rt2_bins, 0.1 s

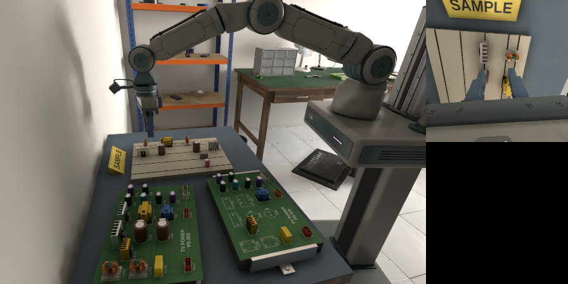R 748 42 89, 0 0 -100, 35 -94 -1, 37. Camera 592 774 423, -6 -89 -45, -100 5 4

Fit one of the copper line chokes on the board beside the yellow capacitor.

0 132 122 120 128 128 118 170
